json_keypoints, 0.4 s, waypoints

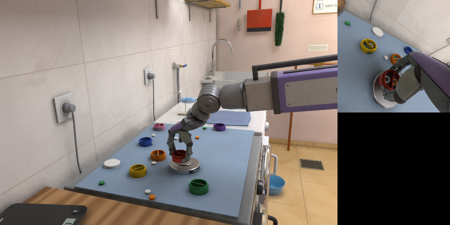R 666 142 920, 1 1 -100, 98 -17 1, 49, tips 15 14 122, 24 77 123, 7 78 123, -8 29 64, -17 31 56. Base. Camera 188 813 1307, 58 -76 -28, -80 -60 -4
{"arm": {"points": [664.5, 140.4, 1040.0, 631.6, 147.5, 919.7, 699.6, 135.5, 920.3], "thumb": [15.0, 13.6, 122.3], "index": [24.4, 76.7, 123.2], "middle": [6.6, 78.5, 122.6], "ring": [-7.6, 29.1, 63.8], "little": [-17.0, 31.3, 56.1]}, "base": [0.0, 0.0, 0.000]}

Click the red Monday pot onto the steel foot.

{"arm": {"points": [658.6, 123.5, 1035.4, 635.4, 135.8, 915.2, 684.5, 113.2, 915.6], "thumb": [16.4, 36.2, 117.5], "index": [22.7, 63.7, 121.7], "middle": [6.3, 67.0, 120.1], "ring": [-7.8, 29.3, 62.4], "little": [-16.6, 31.3, 56.7]}, "base": [-0.1, 0.0, 0.000]}
